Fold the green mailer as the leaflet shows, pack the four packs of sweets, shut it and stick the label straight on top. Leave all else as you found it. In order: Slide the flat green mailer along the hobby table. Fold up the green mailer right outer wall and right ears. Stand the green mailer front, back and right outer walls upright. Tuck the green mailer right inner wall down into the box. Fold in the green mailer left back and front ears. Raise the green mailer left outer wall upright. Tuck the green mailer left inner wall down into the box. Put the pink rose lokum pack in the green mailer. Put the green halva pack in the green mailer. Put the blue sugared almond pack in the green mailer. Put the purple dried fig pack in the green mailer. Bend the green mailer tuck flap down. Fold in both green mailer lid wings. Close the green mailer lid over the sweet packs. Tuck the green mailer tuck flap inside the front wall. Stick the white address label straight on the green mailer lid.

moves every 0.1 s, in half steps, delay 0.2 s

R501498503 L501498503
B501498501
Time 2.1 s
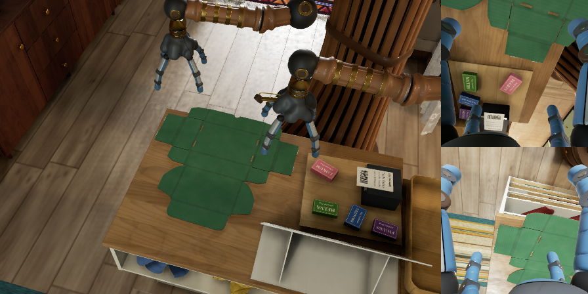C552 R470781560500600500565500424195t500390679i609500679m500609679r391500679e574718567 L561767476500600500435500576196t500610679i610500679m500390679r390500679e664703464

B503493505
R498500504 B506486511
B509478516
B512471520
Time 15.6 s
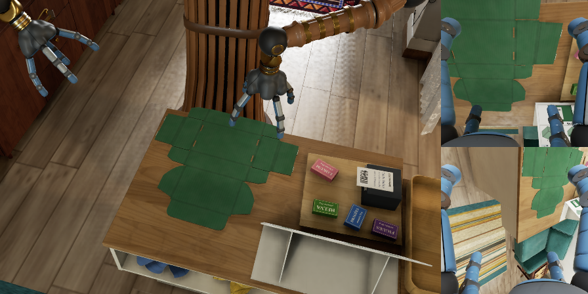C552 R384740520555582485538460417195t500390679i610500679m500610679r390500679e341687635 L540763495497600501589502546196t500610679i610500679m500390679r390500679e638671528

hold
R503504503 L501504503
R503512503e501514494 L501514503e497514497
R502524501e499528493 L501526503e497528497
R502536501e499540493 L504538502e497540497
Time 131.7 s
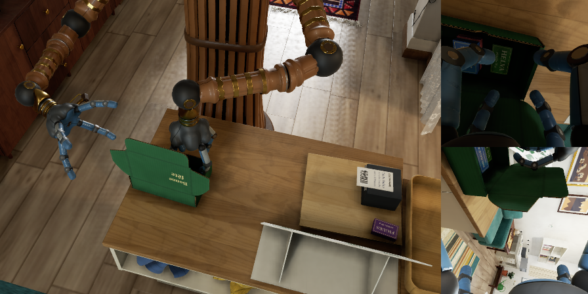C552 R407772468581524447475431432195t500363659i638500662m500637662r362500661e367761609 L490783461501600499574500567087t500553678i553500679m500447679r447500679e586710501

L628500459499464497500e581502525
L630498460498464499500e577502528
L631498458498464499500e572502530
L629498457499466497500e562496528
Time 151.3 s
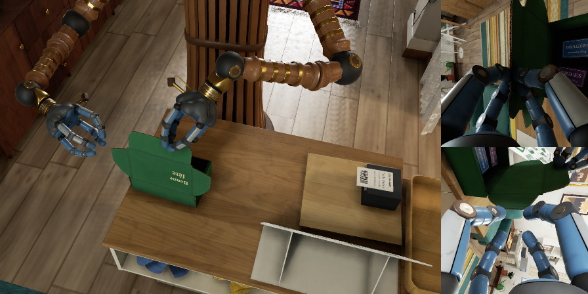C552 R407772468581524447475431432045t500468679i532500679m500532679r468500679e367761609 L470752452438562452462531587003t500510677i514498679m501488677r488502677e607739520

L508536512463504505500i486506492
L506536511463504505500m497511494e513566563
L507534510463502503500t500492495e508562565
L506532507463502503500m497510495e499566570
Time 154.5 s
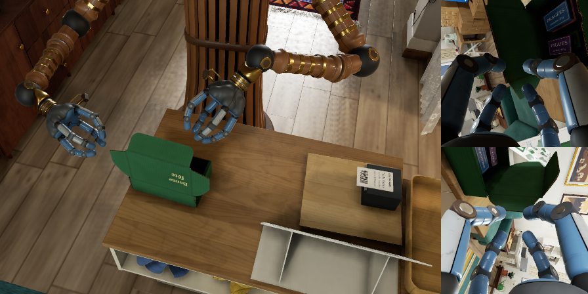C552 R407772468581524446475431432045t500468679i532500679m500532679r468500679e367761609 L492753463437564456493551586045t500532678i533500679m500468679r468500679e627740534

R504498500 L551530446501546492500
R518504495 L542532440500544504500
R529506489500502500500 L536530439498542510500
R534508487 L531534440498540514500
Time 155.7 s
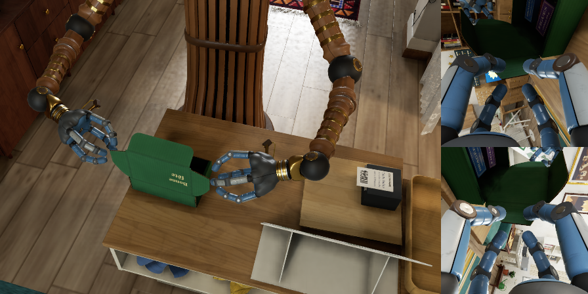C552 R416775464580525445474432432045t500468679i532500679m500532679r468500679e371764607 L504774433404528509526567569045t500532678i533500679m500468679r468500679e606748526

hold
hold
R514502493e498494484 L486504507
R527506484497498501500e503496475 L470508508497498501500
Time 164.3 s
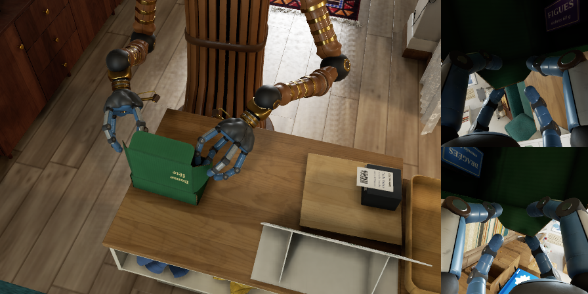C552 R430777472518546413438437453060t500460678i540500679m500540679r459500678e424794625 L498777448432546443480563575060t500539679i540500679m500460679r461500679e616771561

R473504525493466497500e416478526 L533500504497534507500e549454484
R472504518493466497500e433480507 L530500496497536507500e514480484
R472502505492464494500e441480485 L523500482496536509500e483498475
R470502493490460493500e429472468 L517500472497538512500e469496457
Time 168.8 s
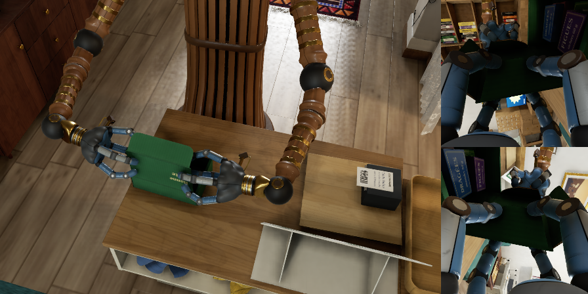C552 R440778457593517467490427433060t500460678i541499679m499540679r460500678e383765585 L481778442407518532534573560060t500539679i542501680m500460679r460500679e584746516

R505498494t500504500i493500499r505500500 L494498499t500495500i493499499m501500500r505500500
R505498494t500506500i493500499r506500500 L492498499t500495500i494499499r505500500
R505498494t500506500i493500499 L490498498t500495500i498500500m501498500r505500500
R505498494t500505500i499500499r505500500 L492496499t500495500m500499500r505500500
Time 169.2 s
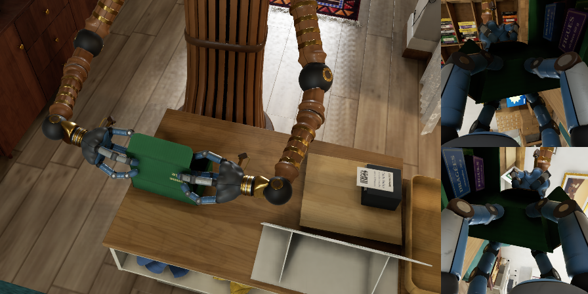C552 R441777455593517467490427433056t500464679i536500680m500540679r464500679e383764583 L480778442407518532534572560052t500534679i537500679m500463679r465500679e583745515

R505498494t500499499r506500499 L494496499498498499500t500495500i501500500r505500500
R505498494r506500500 L494496499t500501500r505500500
R506498496t500506498i493500498m500494498r506500497 L495498502t500498499i496500499m500504499r503500499
Rt500514496i484500494m500485495r512500494 Lt500492496i487500495m500513495r511500494
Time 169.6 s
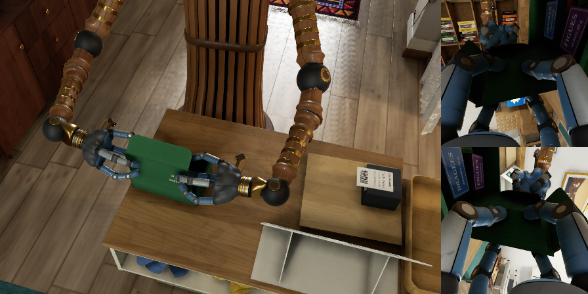C552 R441778453593517467490427432053t500468679i534500678m500540679r470500679e384763581 L478778441407518531534573560048t500529679i536500679m500461679r470500679e581745515

Rt500519492i477500489m500478490r519500489 L499500502t500485493i479500491m500521491r518500490
Rt500514493i479500489m500482492r518499490 L501498503499500502500t500484492i479500490m500520491r520501489
R502498510490500507500t500509496i485500493m500489496r515498492 L504498511488500501500t500490495i486499493m500514493r515502492e510498502
R506500520479502517500i496501499r509498496 L508500521474498499500t500495498i496499499m500506498r508502496
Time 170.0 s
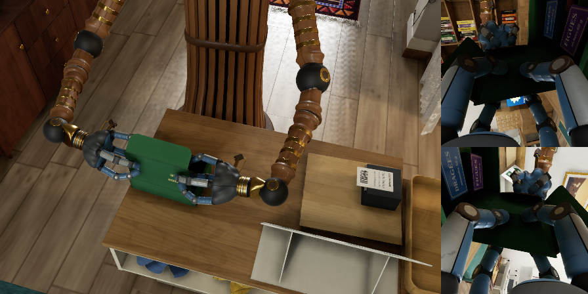C552 R442778453593518467490427432023t500481674i518500672m500524672r481501674e384763581 L478778440407518531534573560024t500520675i522501673m500476673r481499674e581745515

R508500526475502522500i496502500m500495499e494514532 L513500525466498498500t500496499i501499502r506502498
R510502526474502523500t500504499i496502499m501494497r510497496e496514533 L513502525465498500500t500495498i500499501m501503499r507502497
R508506526474502523500t500505499i495502499m501493497e502518534 L511504525465496500500t500493497i498500500m501505498r509502496
R507508523473504521500t500504499i497502499m502494497r509497496e508522536 L509508524465496500500t500494498i499500501m501504499r507502497
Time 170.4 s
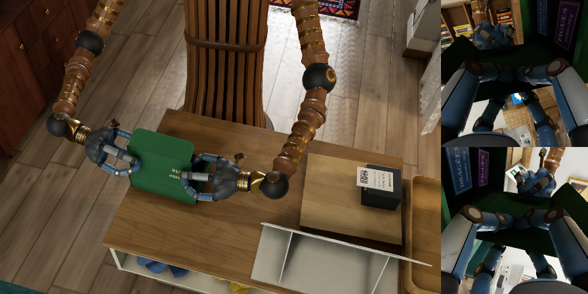C552 R443778456590523463499417444016t500484673i514499671m499519671r484501673e383767588 L479778444407524526534583545014t500516674i515500671m499483671r485500673e591749520

R509508524472506523500t500501500i500502501m502498499r505497498 L509506524465496500500t500493497i497500500m501506498r509502496
R510510526472506524500r505496498 L510508526462494501500t500496498i503500502m502501500r505503498
R510512526472508524500t500502498i498502499m502495497r507496496 L509510528461492500500t500498498i504500502m502500500r503503498
R511514525470508524500t500504497i495502497m502492495r509496494 L508514526461492500500t500497498m502501500r504504498e527538552
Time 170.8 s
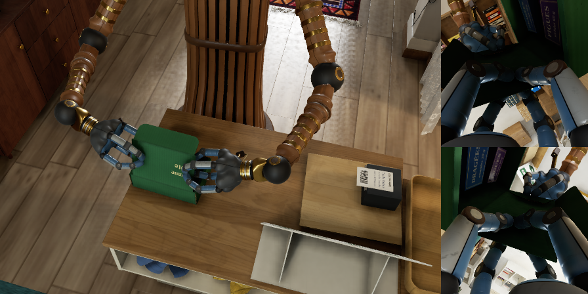C552 R444780461584530454512408463016t500484675i514499672m498519671r484501675e386773599 L480780448406530516533592522012t500515675i514501672m498484671r486499674e599757530

R511516525470510524500t500505497i494502496m502491495r510495494 L508516526462490501500t500498499i497499498e521540555
R510516522470510522500 L507516523464490502500t500496498i493499496m503503499r506504497e514544561
R507512514480506515500t499504498 L506510516475494502500t500495497i492500495m502506497r508505496e504530539
Rt499504498 Lt499494497i493500496r509505495
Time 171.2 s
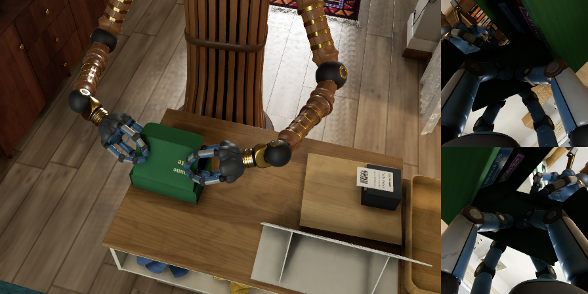C552 R446784466575532442527405483014t500484674i514499672m498517670r484501675e395782611 L482784453405532500532595497013t500516675i516500673m498483672r485499674e604767544

Rt499504498i494504497r509495494 Lt499492496i492499495m503507496r511505494
Rt499504498r509494495 L500500500500500500500t499493497i494499497m503506497r509505495
R499500502t499503498m503493496 Li493499497
R501498503500500500500t499503498 Lt499493496i492498496m503508496r510506494
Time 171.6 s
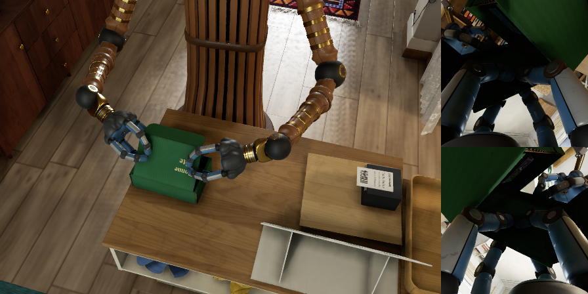C552 R447785467573531439531406489013t500484674i514498672m498517670r484500674e397783612 L482785454405532496532594490011t500515675i514501672m498484671r486499674e604768546

Rt499503499r509493495 Lt499493496r510507495
Rt499503499 Lt499493496
Rt499504498m504493495r508493495
Rt499504498
Rt499503498m504492495 Lt499493496i491498494r509508494
Rt499503498r508492495
Rt499503498i494505497
Rt499504498
Rt499501499i497506498m504497498r504493497
Rt499500500i500506500m504501501r502494498 Lt499494497r509509495
R491498505t499499501i502506501m504503502r501495499 Lt499494496i490498493
R476500509500502500500t499499501i503505502m504504502 Lt499493496
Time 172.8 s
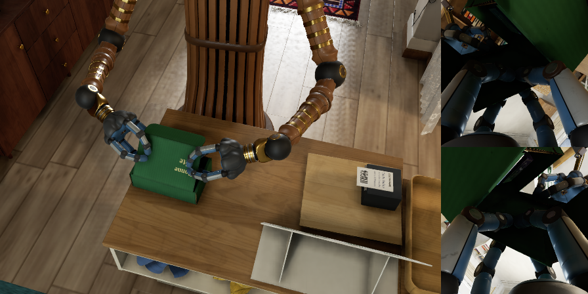C552 R447784467573531439531406489014t500483675i514498672m498517670r484499675e397783612 L483785454405532496532594490011t500515675i513502672m498484671r486500675e605768546

R463498514t499498501i503503501m502504502r500497500 Lt499493497r509509495
R458496516t500501499i499498500m500504503r503502498 Lt499493497
R456496515t500502499i496498499m499501502r505502498 Lt499494497i490497494
R459496514t500503499 Lt499494496m504508495
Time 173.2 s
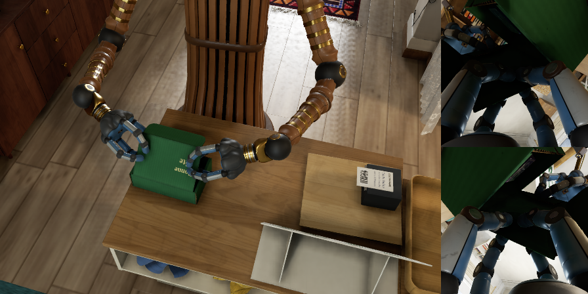C552 R441784468572531438531406489021t500481676i520502675m501522673r482498676e396783614 L483785454405531496532594490011t500515675i513502671m498484672r486500675e605768546

R468496512t500501501i498501500m500501501r502500500 Lt499494496
R486498507t500492504i508501505m500502505r490500505 Lt499494496
Lt498494497
Ri507500503 Lt498494497i490497494
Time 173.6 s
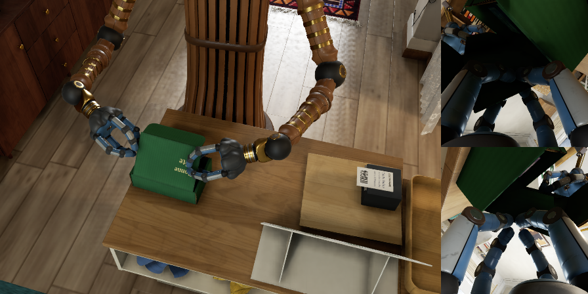C552 R434784471572531438531406489021t500483676i516500675m500524675r486500674e395783616 L483784454405532496532594490011t500515675i513502671m498484672r486500675e605768546

Ri505500502m500499500 L501498503t498494497
Rt500499500 Lt498494496i490497493r509510494
Ri505500502 Lt498494496
Lt498494496i490496493
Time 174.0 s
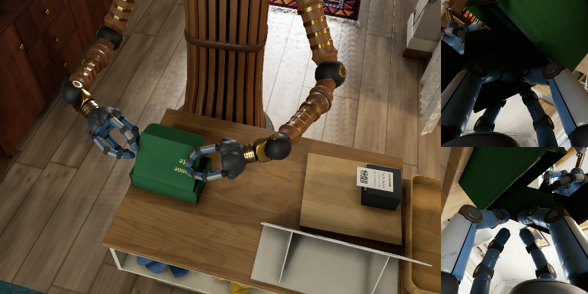C552 R433784471572531438531406489030t500476679i522500678m500525679r476500679e395783616 L483784454405532496532594490011t500515676i512502671m498484672r486500675e605768546

Ri505501502 Lt498494497
Ri505501502 Lt498494497
Lt498494497m505508495
Lt498494497
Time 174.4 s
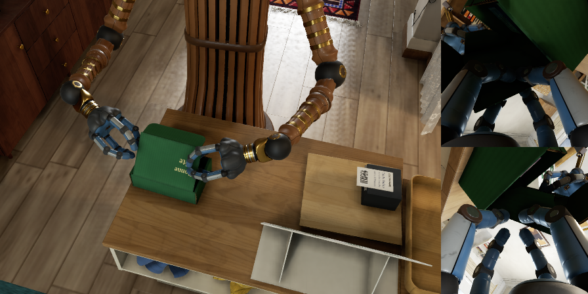C552 R433784471572531438531406489030t500475679i524499678m500525679r476500679e395783616 L482784454405532496532594490011t500515675i512503671m498485671r486500675e605768546

Lt498494497
Lt498494497
Lt498494497
Lt498494496i489496492
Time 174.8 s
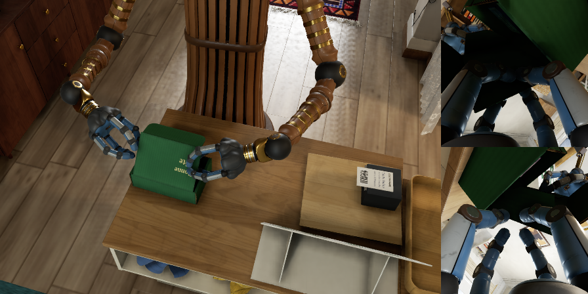C552 R433784471572531438531406489030t500475679i526499679m500525679r476500679e395783616 L482784454405532496532594490011t500515676i512503671m498485671r486500675e605768546

R501498503t500497500i506502501m500503500r496500500 Lt498494496
R494494504t500491500i512502501m500509500r490500500 L501502503497500501500t498494496
R486490502t500486500i519502500m500514500r485500500 L502502505492500503500t498494497
R481488503t500483500i524501499m500517500r483500500 L504504506492500503500t498495497
R481488503t500483500i518499499m500518500r482500500 L502504505492500503500t497494497i489495492m505509495
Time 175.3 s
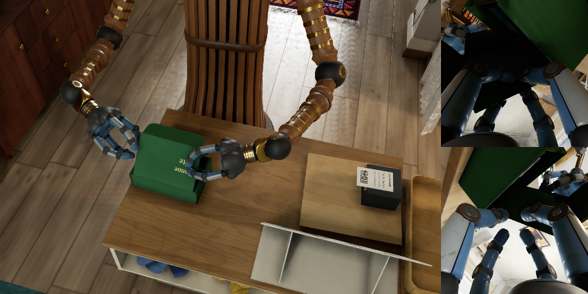C552 R432783471572531438531406489041t500469679i533501680m500530679r470500679e394782616 L483785454405531496532594489011t500515675i512502671m498485671r486500675e604769547

R484488502502500501500t500483500i514499499m500519500r482500500 L502502505492500503500t497494497
R486486502504498502500t500483500i512499500m500519500r481500500 L504504506492500503500t497494497
R487482501504498502500t500483500i514499500m500519500r481500500 L502504505492500503500t497494497
R487480501505496502500t500483500i516500500m500518500r481500500 L502502505495498502500t497494497
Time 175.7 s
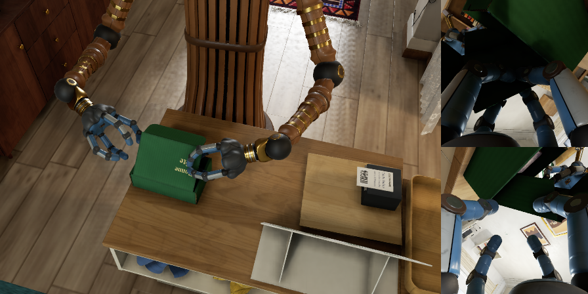C552 R428781471572532439532406488085t500447679i555500678m500551679r449500679e391780615 L483785455404529494530594483011t500515675i512503671m498485671r486500675e604771549

R488480501505496502500t500483500i518500500m500518500r482500500 Lt497494497
R488480501507496503500t500482500i518500500m500518500r482500500 L501500503497500501500t497494497
R496482500509496504500t500482500i518500500m500519500r482500500 Lt497494497
R500482500511494505500t500483500i518500500m500519500r482500500 L501500503t497494497m506509494
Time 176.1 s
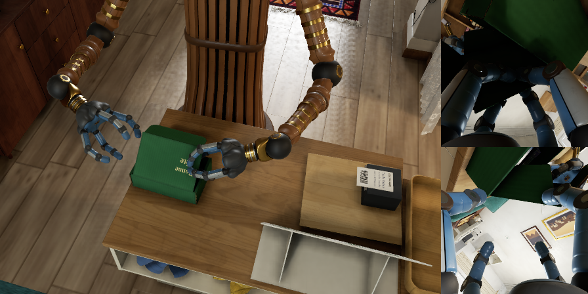C552 R425777471573536442534407485129t500425679i574500679m500574679r426500679e384776612 L483786455404528492529594480011t500515676i512503671m498485671r486500675e603772551

R503482499511492505500t500483500i518500500m500518500r482500500 Lt497494497
R501482498511494505500t500485500i518500500m500518500r482500500 Lt497494496
R503484499511494505500t500489500e463462470 Lt497494496
R505484498513494506500t500495500e465460467 Lt497494497
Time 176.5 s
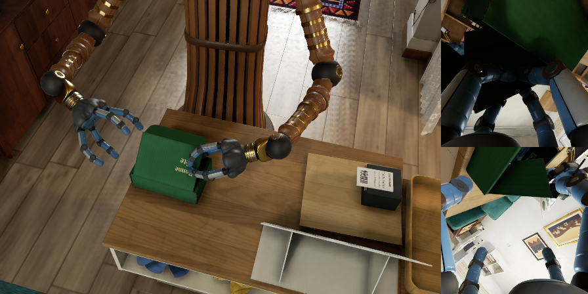C552 R425774471574543449538410479176t500402679i597500679m500598679r403500679e377770607 L483786456404528492529594479011t500515676i512503671m498485671r486500675e603772551

R505486498513492506500t500497500 Lt497494497
R507488499511492505500 Lt497494497
R507490499511494505500 Lt497494496
R507490499512494508500 Lt497494497
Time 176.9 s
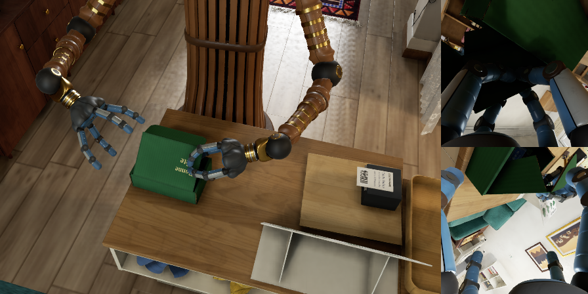C552 R426771470575551457543414472194t500393679i607500679m500607679r393500679e371762601 L483786456404528492529594479011t500515676i512503671m498485671r486500675e603772551

R507492499512494508500 Lt497494497
R509494500511492505500 Lt497494497
R512496499511492505500 Lt497494497
R510496498513494506500 Lt497494496
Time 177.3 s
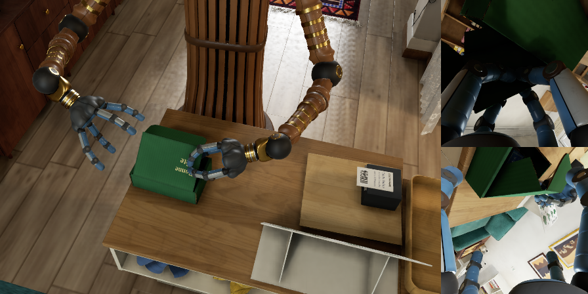C552 R427770470574558466548419467195t500393679i607500679m500607679r393500679e367756594 L483786456404528492529594479011t500515676i512503671m498485671r486501675e603772551

R510498498513494506500 Lt497494496
R510498498511494505500 Lt497494497
R512498499511494505500 Lt497494497
R512498499513492506500 Lt497494497
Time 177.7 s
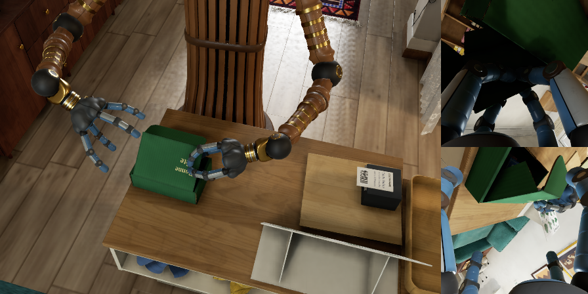C552 R429770469573563475553424462195t500393679i607500679m500607679r393500679e366750587 L483786456404528492529594479011t500515675i512503671m498485671r486501675e603772551

R512500499513492506500 Lt497494497
R512500499512494508500 Lt497494497
R510500498512494508500 Lt497494497
R510500498511494505500 Lt497494497
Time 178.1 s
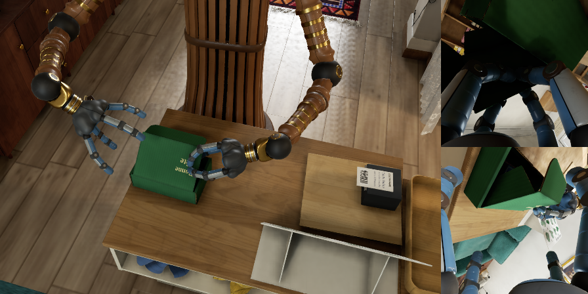C552 R431771469572568485558430458195t500393679i607500679m500607679r393500679e365744580 L483786456404528492529594479011t500515676i512503671m498485671r486500675e603772551

R512500497511494505500 Lt497494496
R512500497513492506500e505466459 Lt497494496
R512502497513492506500 Lt497494496
R510502498513494506500 Lt497494497
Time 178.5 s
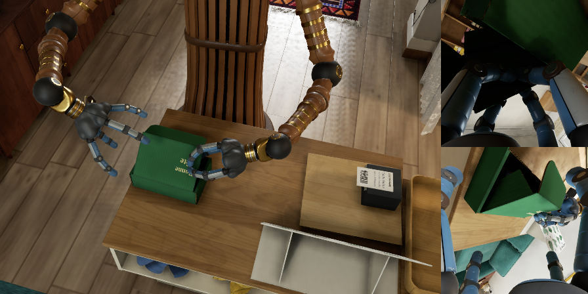C552 R433771468569572495563437455195t500393679i607500679m500607679r394500679e366738572 L483786456404528492529594479011t500515675i512503671m498485671r486501675e603772551

R512502497510494507500 Lt497494497
R511504496510494507500 Lt497494497m507510494
R512504497513492506500 Lt497494496
R512504497513492506500 Lt497494496
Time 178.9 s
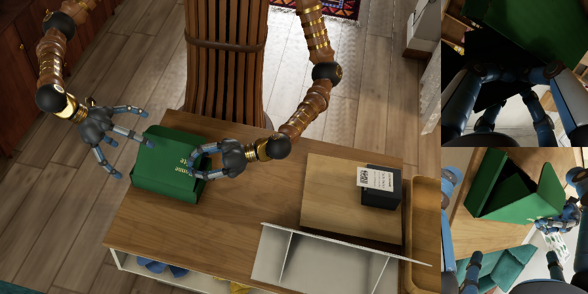C552 R436772468566575505568444453195t500393679i607500679m500607679r394500679e369733565 L483786456404528492529594479011t500515675i512503671m498485671r486501675e603773551

R513504495511494505500 Lt497494496
R513506495511494505500 Lt497494497r509509495
R513506495512494508500 Lt497494497
R512506497512494508500 Lt497494497
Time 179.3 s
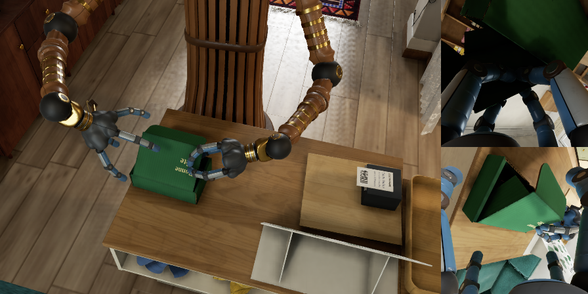C552 R438774467563576516572451451195t500393679i607500679m500607679r393500679e374729557 L483786456404528493529594479011t500515675i512503671m498485671r486501675e603773551

R511506496513494506500 Lt497494496i489494492
R512508497511494505500 Lt497494496
R518516504 Lt497494496m507510493
R522522510 Lt497494497
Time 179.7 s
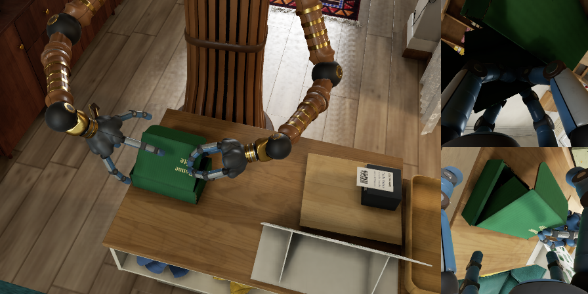C552 R440775465558577526577459451195t500393679i607500679m500607679r393500679e380725549 L483786456404528492529594479011t500515675i513503671m498485671r486501675e603773551

R522526514e507510499 Lt497494497
R520528513 Lt497494497
R519526511 Lt497493497
R519524511 Lt498497499i497495498m505502499r504506498
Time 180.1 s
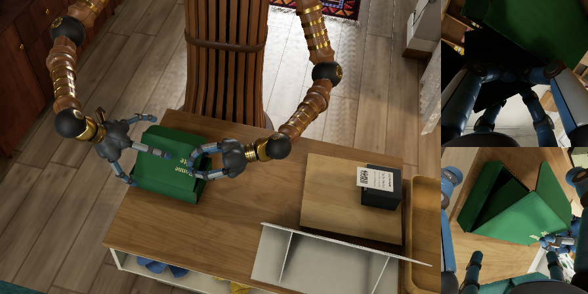C552 R444781467557577528578460451195t500393679i607500679m500607679r394500679e381727550 L483786456404528492529594479011t500515675i513503671m498485671r486501675e603772551

R519522511 Lt498496498i494495497m505504497r506507497
R516518509 Lt498495497i492495495m505507496r508508495
R508508506 Lt498493496i490495494m505510494r510508494
R503502503 Lt498493496i490495493
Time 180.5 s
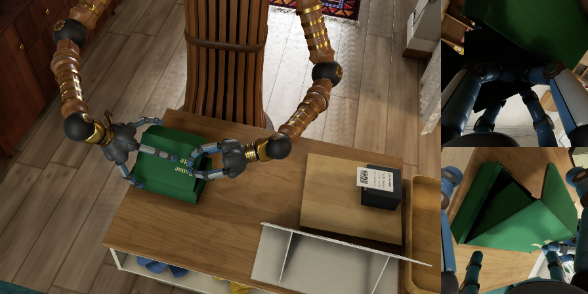C552 R449786469557577528578460451195t500393679i607500679m500607679r394500679e382731551 L483786456404528492529594479012t500515676i513502671m498484672r486500675e603772551

Lt498493496
Lt498494496r510509494
Lt498496498i493495495m506506496r507508496
Lt497495497i491495494m506508495r509509495
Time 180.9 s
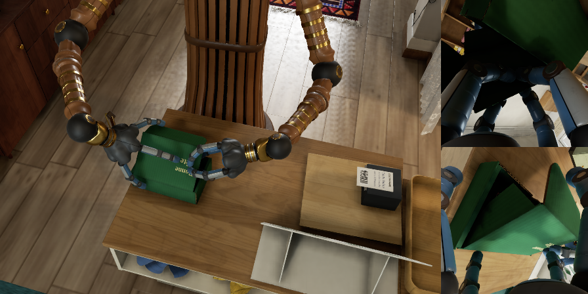C552 R449787469557577527577460451195t500393679i607500679m500607679r394500679e382731552 L483786456404528492529594479011t500515675i513502671m498485671r486500675e603772551

Lt497494496i489495493m506509494r510509494
R498498504 Lt497493496
Lt497494497
Lt497494497
Lt497494497
Rt500501500 Lt497494496i490496493m504509494r509506494
R502498501502498501500t500506500i494500500m500495500r505500500 Lt499497499i495498497m503504498r504504498
R500498500504498502500t500512500i489500500m500489500r511500500 Lt500501500i501500500m501500500r500501500
R500500500i489500500m500489500r511500500 Lm500499500r499500500
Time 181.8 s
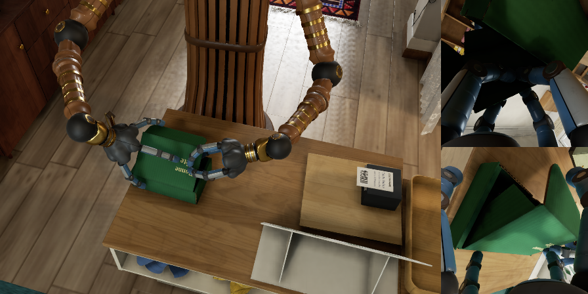C552 R449787470557577528578460451194t500394679i606500679m500607679r394500679e382731551 L483786456404528492529594479011t500515675i513502671m498485671r486500675e603772551

R501502503498498504500t500508499i489500499m500490499r510500499 Lt500502500i502500500m500498500r498501500
R500504504496498505500t500505499i503500500m500490499r510500499 Li502500500
R500504504t500505500m500489500r498500500
R500504504497500503500t500506500m500488500 Lm502500500
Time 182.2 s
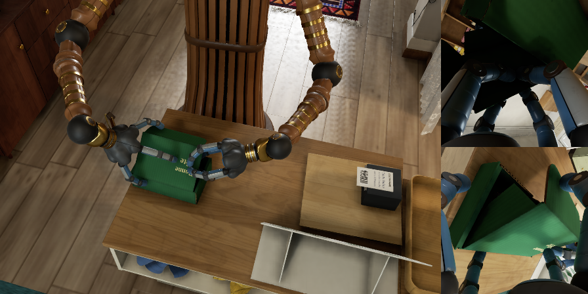C552 R449788469555578529579462452166t500407679i594500679m500593679r406500679e383731551 L483786456404527492528594479015t500517676i514502671m497482672r484499675e603773552

R501504503496498505500t500507500m500488500
R499506502495498502500t500508500m500488500 Lm503501499
R499506502496500500500t500507500m500487500 Lr501502499
R497506501496502498500t500505500m500487500
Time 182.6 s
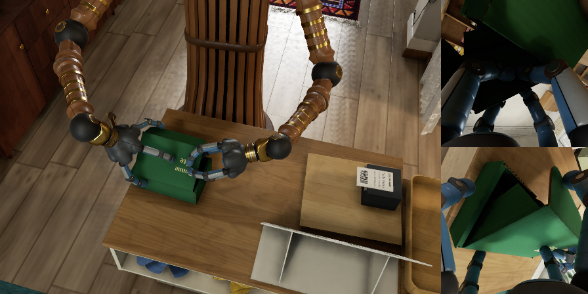C552 R449789469553580527580462454149t500414679i602500679m500583679r403500679e382731551 L483786456404527492528594479017t500518676i515503671m498482672r483500676e603773552

R498506499t500503500m500487500 Lt500500499r500500499
R498508499498502499500t500502500
R498508499496502498500t500502500m500494500 Lm499500500r500499500
R498508499496502498500t500503500m499495500
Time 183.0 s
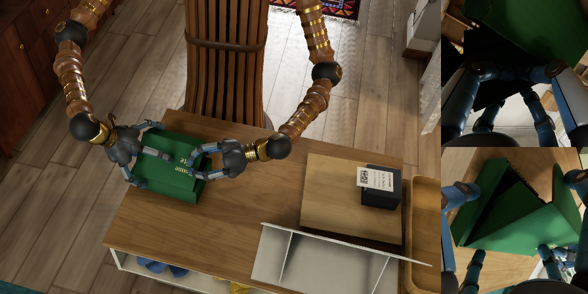C552 R449790468555580524579460454136t500421679i603500678m500576678r403500679e381733553 L483786456404527492528594479016t500518676i515503671m499482671r483501675e603773552

R498508499496500498500m499495500 Lt500499500i499499500r500500501
R496506498496500500500t500502500m499494501 L512498499m500501500
R496506498496502500500t500502500 L530496492m500502500
Rt500502500i498499501m500495500 L541494488m500504500e514488493
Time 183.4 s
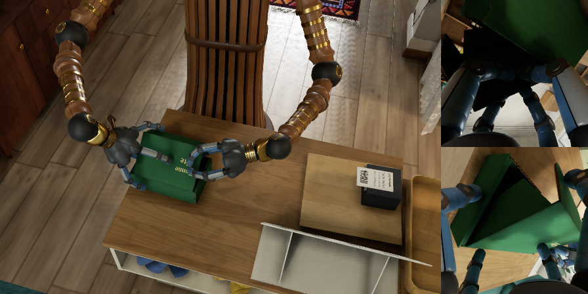C552 R448791468557579521577456454131t500424679i603501678m501574678r403500679e381734554 L483786456404527492528594479017t500519676i516503671m498482671r483500675e603773552

Rm500495500 L542494488t500498500m500504500e515488491
R501502503t500501500 L544494489t500499500e514490493
Rt500501500i499500500m500495500 L547490488t500501500r499500500e516490494
Rt500493500m499500500 L552480491t500506502i505499504m501495504r494500502e520486496
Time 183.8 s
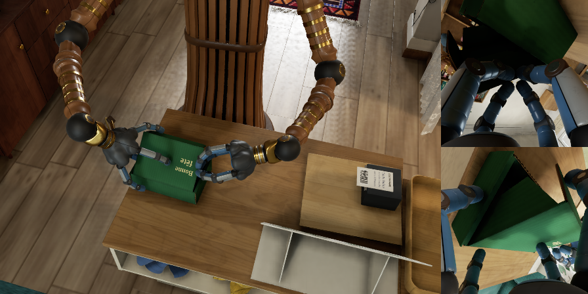C552 R448792467558579520577455454127t500425679i604500678m501572679r403500679e381735555 L492785453404527492528594479012t500517676i515502671m498486671r483500675e607771552

R501500503500500500500t500501500i482500504m499484498r517500502 L559470496t500507503i508499506m501491506r493500503e525484498
Rt500513499i464500505m499469494r533500502 L563462497t500506503i508498506m501490506r493500503e528482497
Rt500523498i453500503m500459490r542500499 L561460497t500504501i506499503m501493503e528482497
R499502502t500520498i464500501m501469492 L545468498i504499502m501495502r497500501
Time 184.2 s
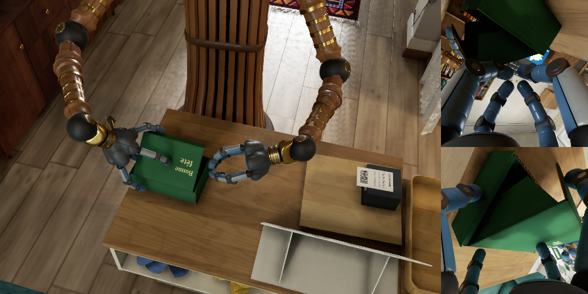C552 R448792467558579519576455454124t500424679i598500680m500568678r412500680e381735555 L504781451404527492529594479023t500523678i521501676m499481676r478500678e613769553

Rt500525496i474501497m501473493r531499495 L520486500
Rm501478495r530497495
hold
Ri476500498r528494496
